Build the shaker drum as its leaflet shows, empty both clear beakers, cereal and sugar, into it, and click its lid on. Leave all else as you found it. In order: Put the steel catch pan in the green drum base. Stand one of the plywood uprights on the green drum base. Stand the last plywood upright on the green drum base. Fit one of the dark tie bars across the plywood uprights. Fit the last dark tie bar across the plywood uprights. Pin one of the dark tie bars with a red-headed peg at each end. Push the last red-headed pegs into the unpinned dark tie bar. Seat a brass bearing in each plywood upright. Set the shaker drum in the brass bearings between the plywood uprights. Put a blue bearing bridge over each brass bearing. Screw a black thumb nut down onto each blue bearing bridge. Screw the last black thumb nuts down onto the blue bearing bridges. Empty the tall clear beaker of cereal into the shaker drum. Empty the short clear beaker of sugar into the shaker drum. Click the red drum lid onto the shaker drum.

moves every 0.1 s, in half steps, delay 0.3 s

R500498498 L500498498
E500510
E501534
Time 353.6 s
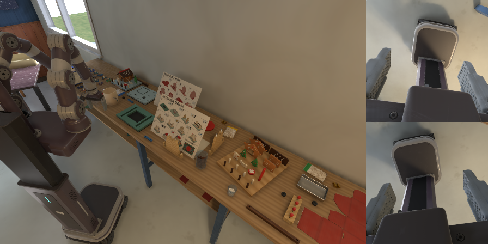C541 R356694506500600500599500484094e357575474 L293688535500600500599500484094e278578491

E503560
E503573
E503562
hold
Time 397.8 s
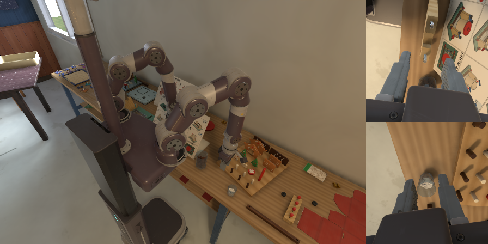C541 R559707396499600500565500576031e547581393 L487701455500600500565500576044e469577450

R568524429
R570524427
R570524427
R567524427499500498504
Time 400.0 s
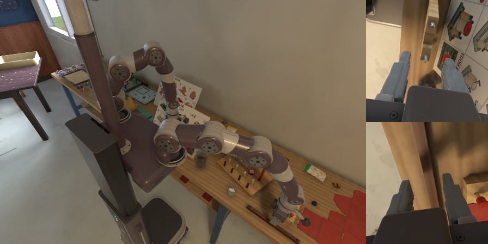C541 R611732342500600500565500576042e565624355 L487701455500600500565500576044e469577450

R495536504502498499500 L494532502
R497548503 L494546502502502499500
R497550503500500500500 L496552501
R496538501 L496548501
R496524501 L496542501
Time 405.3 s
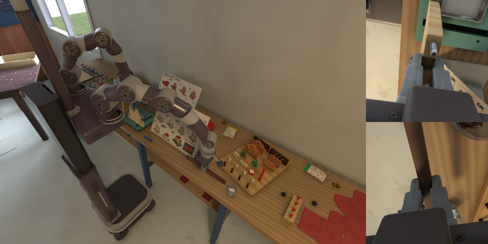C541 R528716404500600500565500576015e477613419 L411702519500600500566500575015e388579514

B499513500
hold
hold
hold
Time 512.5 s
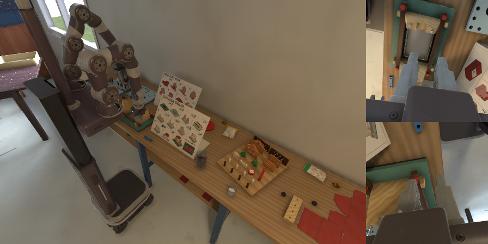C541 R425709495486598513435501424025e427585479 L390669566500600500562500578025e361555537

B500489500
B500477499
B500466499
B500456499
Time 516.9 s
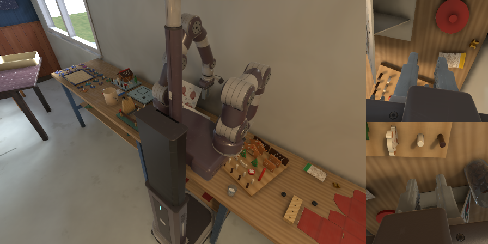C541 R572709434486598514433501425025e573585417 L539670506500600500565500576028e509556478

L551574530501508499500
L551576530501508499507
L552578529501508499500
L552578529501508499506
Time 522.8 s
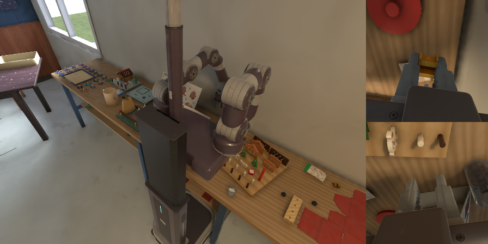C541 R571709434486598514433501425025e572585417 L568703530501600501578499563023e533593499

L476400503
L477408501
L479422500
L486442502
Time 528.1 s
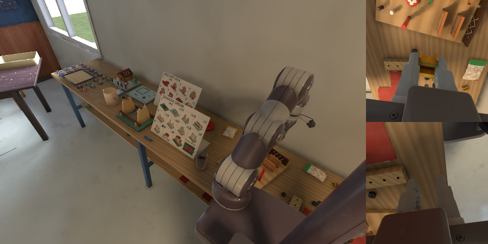C541 R638709320486598514434502425025e642585306 L625668417501600501577499564023e589570380

B551500500
B545500500
B535500500
B523500500
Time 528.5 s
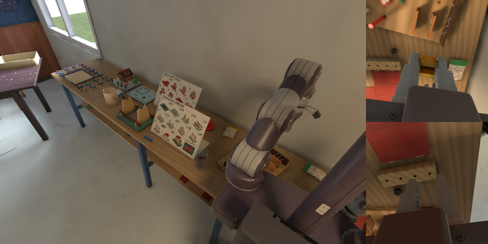C541 R653709336486598514434501425025e653585319 L640669434500600500577500564023e600570393

B511500500
hold
hold
hold
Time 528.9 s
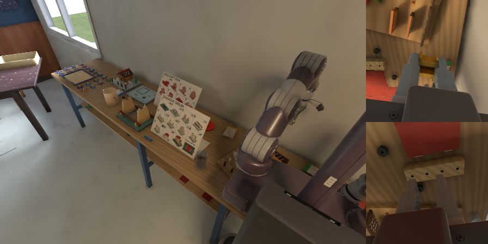C541 R663709349486598513434501425025e664584331 L650669446500600500577500564023e611569405

hold
hold
hold
hold
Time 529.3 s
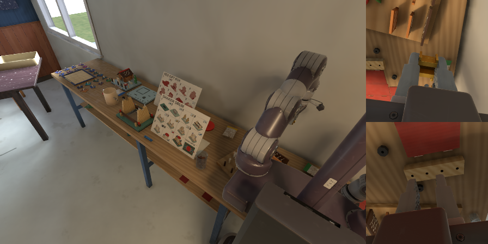C541 R662709348486598514434501425025e664585331 L649668445501600501577499564023e611570405

hold
hold
R512504511497496497500
R532510528496492495503
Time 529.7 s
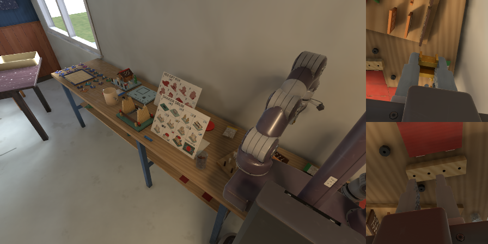C541 R663709349486598514434501425025e664585331 L650669446500600500577500564023e611570405

R549516545493488492500
R561518555491484489500
R560516554491484489500
R556514549492486491500
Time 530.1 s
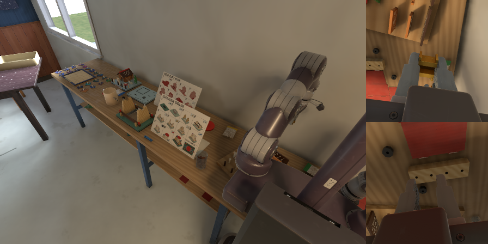C541 R668711352488599511437501422028e669586339 L650668446500600500577499564023e611570405

R548512540492488491505
R535510531496490493500
R524506522498494494500
R521502519496496495500
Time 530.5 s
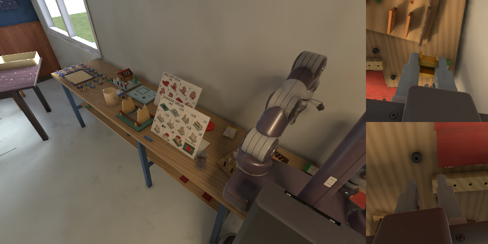C541 R681714364493600502447499415033e680589356 L650669446500600500577499564023e611570405

R517506517497494497500e509504516 Le503504503
R519506518497494497500e501512504
R520502514496494495500
R526500517498494494503
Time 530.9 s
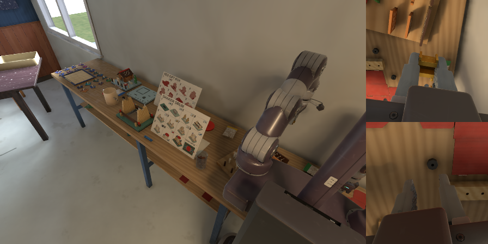C541 R685716368496600499451498413033e683590362 L650668446500600500577500564023e611569406

R543510534495490491500
R563516554491484489500
R572520565490482488500
R573520566490480488504
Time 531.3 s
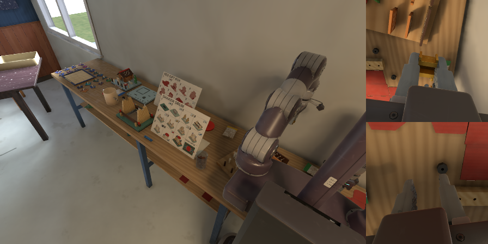C541 R691718374499600497455497411036e683594363 L650668446500600500577499564023e611570405

R573518566490480488500
R572518565491482487500
R563526551492484488500
R552532539494486490500
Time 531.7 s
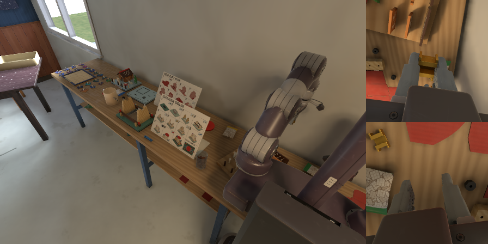C541 R707722388509599489468492406040e684607367 L650669446500600500577499564023e611570405

R533532519
R514528504500496497500
R503518497
hold
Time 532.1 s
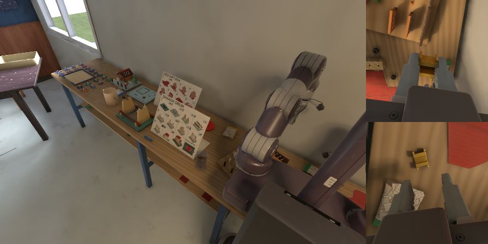C541 R719728398517597484476488404040e685620369 L650669446500600500577499564023e611570405

hold
L499498498
R500500497
R503514492
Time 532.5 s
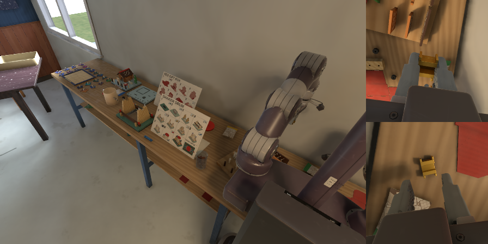C541 R721732398518597484478488403040e685625369 L650669446500600500577500564023e611570405

R507532486500502500500
R509544487
R509548487
R506540489
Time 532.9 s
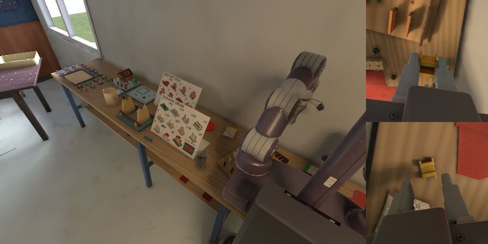C541 R722736397518597484477488403040e686628368 L650669446500600500577499564023e611570405

R505528493
R502512496
hold
R497498497
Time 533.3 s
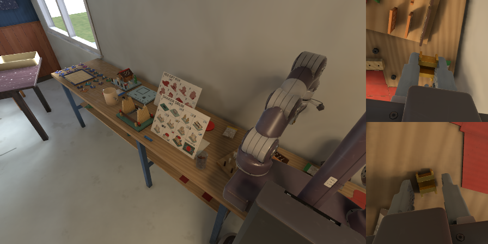C541 R724744396518597484477488403040e687636367 L650669446500600500577500564023e611570405

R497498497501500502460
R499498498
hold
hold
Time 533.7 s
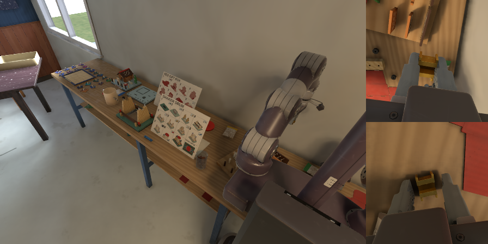C541 R724745395517597484477488403038e687638366 L650669446500600500577500564023e611570405

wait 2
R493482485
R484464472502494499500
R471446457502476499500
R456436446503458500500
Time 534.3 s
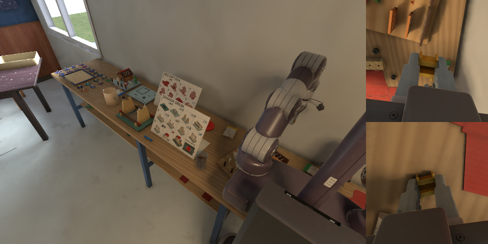C541 R724745395517597484477488403023e687636367 L650669446500600500577500564023e611570405

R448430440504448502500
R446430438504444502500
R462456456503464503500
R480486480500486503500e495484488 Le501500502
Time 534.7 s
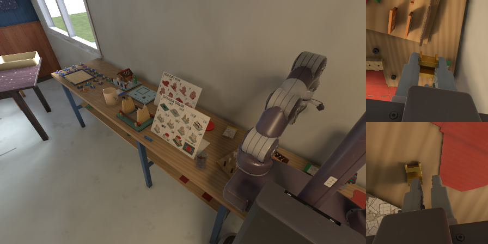C541 R719735387520597490494491401000e688618367 L650669446500600500577500564023e611570405

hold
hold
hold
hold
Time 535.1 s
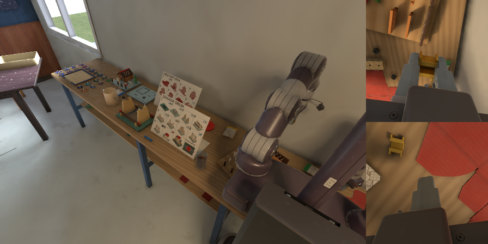C541 R711726379521598498521493403000e686604364 L650669446500600500577499564023e611570405

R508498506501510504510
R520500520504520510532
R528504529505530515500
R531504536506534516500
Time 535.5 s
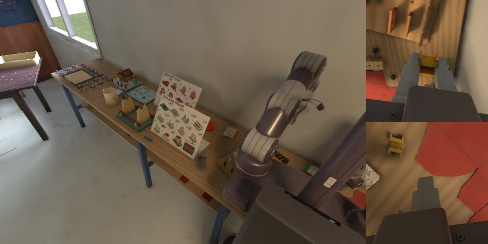C541 R711726379520598497520493402000e687604364 L650669446500600500577499564023e611570405

R533506541507536518516
R533516541507536518500
R523524533507530515500
R512528516505516509500
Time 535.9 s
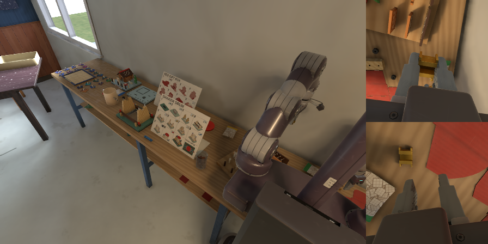C541 R717727385511599497502497400032e691608363 L650669446500600500577499564023e611570405

R503522503
R499510498
hold
R499498498
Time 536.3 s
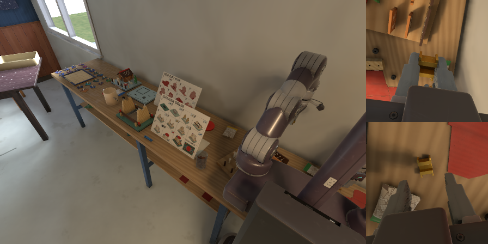C541 R723732392499600500481500402048e695620361 L650669446500600500577500564023e611570405

hold
R500506500
R502524499
R502540499499502498500
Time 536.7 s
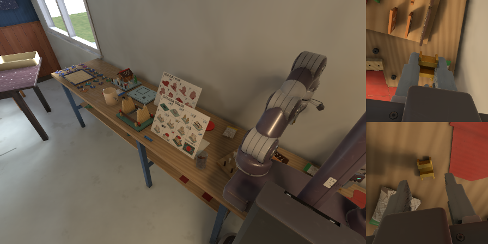C541 R723733392500600500481500402048e695620361 L650669446500600500577500564023e611570405

R502548499
R499548498502500499500
R497536497
R497520497
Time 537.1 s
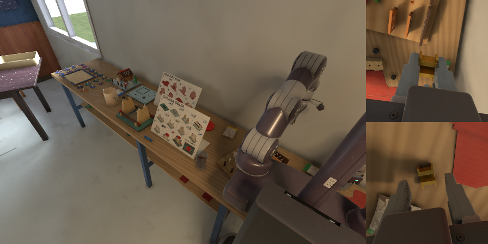C541 R723741393500600499480499402048e695629361 L650669446500600500577499564023e611570405

R499508498
R499500498
hold
R499498498500500500460
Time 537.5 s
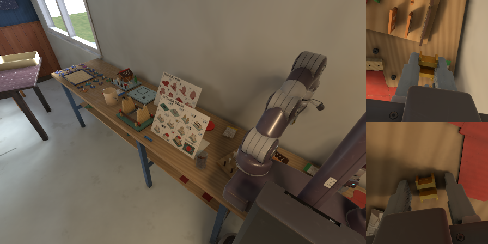C541 R723747392500600500481500402048e695634361 L650669446500600500577500564023e611570405

R499498498500500500460
R499498498500500500460
R497498497500500500490
R497498497500500500490
R499498498500500500490
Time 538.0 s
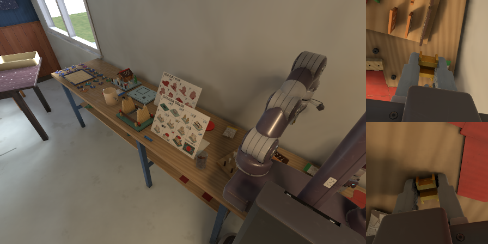C541 R724747392500600500481500402023e695635361 L650669446500600500577500564023e611570405

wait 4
R499478498
R493456498500498500500
R472440495500486500500
R445432492500474500500
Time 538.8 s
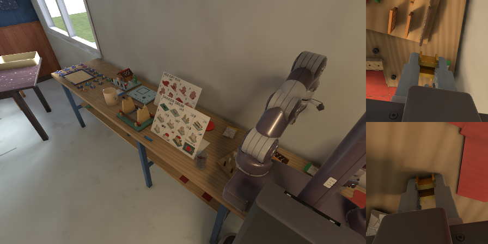C541 R723747392500600500481500402023e695633361 L650669446500600500577500564023e611570405

R427430489500466500500
R419434486498462501500
R416436485498458501500
R416436485498458501500
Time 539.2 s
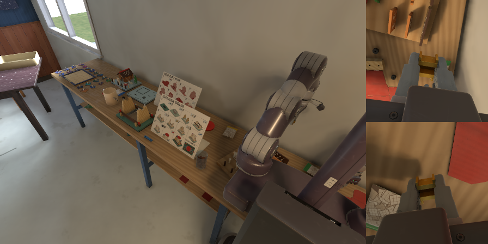C541 R716734391501600501494501400023e691615364 L650669446500600500577500564023e611570405

R416436485498458501500
R414436487498458501500
R416438485498460501500
R414436487498460501500
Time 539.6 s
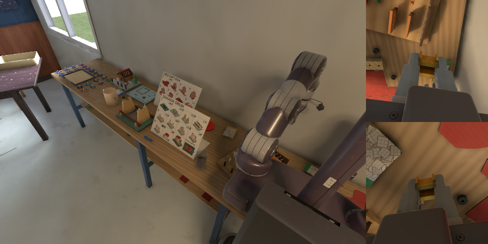C541 R700722389501600501520501402023e684601365 L650669446500600500577500564023e611570405

R416438485498458501500
R419440486498458501500
R423442487498462501500
R434450488498468501500
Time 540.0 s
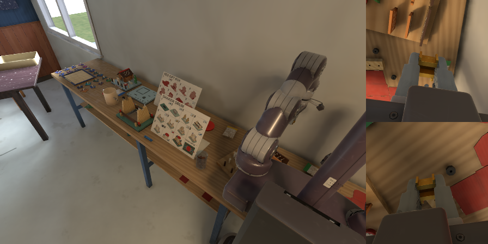C541 R680707386501600501552500415023e668582364 L650669446500600500577500564023e611570405

R452464491498476501500
R468476493498486501500
R483488496500492503500
hold
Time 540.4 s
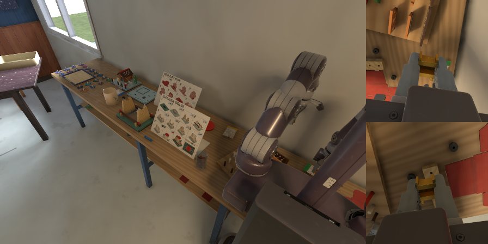C541 R664695383501600500573499431023e657573360 L650669446500600500577500564023e611570405

R499498498500500500500
hold
hold
R500498497 B499500500
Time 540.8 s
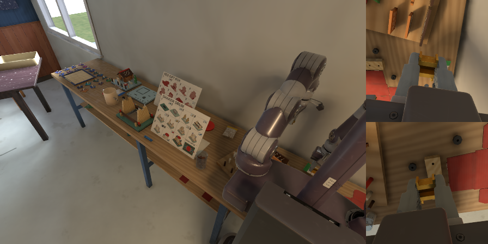C541 R662693383500600500576500435023e656571359 L650669446500600500577500564023e611570405

B492500500
B478500501
B464500501
B452500501
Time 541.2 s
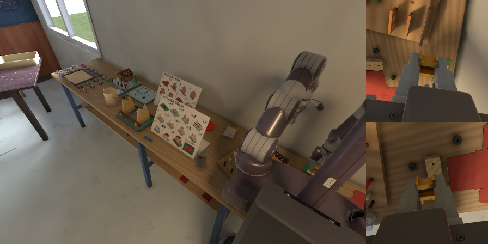C541 R661693383500600500576500435023e654571358 L650669446500600500577500564023e610570404

B445500501
B443500502
B445499502
B452499501
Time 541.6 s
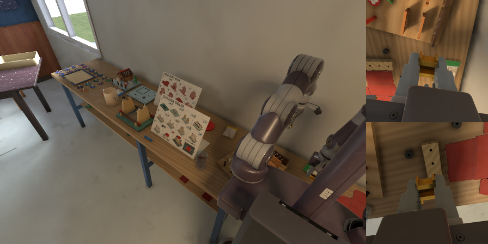C541 R652694372500600500576500435023e645571348 L641669436500600500577500564023e600569394

B464500501
B478500501
B492500500
B499503500
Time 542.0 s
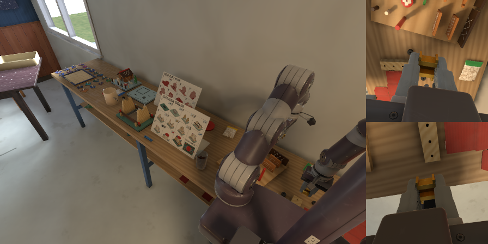C541 R635693352501600500576500435023e628572328 L623668415501600501577499564023e583571374

B501507500
B501511500
B500515500
B500520500
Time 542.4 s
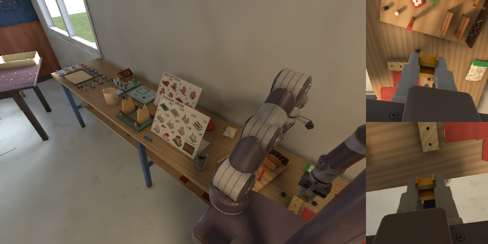C541 R632693350500600500577500436023e626572327 L620669413500600500576500564023e581570373

B500524500
B500528500
B500531499
B500535499
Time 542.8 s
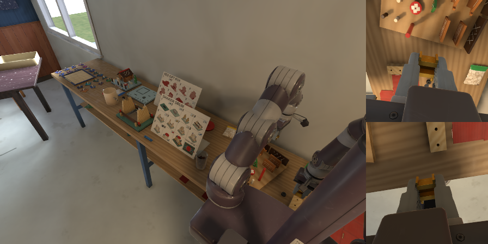C541 R627693355500600500577500436023e619571333 L615668418500600501576499564023e574570378

B500539500
B500542500
B500546499
B500549499
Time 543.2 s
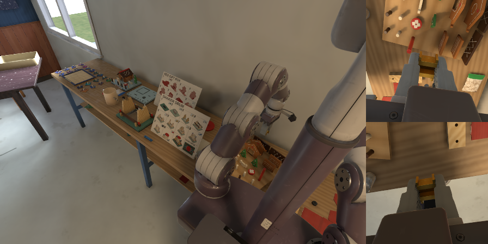C541 R616694365500600500576500435023e608571343 L604669428500600500577500564023e563570388

B500553500
B500555500
B500558499
B500560499
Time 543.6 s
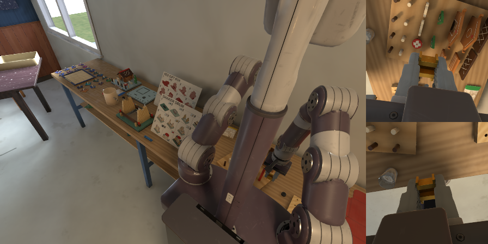C541 R600693378500600500576500435023e592571356 L588668441500600500577499564023e547570402

B500563500
B500566500
B500567499
B500569499
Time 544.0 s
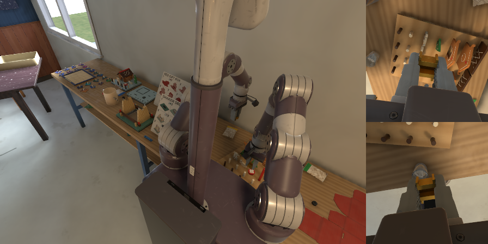C541 R581693395500600500576500435023e572571373 L569669458500600500577500564023e527570419

B500569499
B500571499
B500572500
B500571500
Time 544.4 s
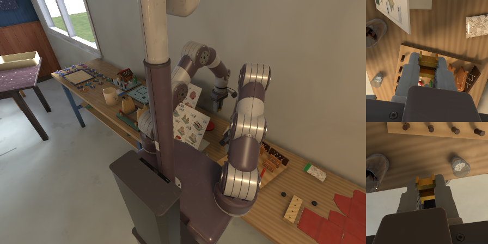C541 R558693414500600500576500435023e549571393 L546669477500600500577500564023e505570439

B500574499
B500573499
B500572499
B500572499
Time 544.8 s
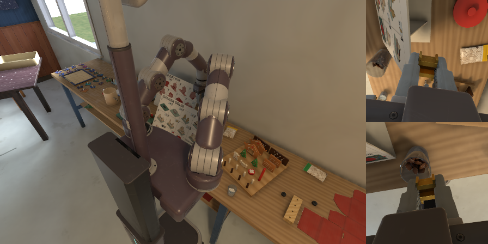C541 R537693432500600500576500435023e531571408 L526669495500600500577500564023e486570455

B500572499
B500571500
B500571500
B500570499
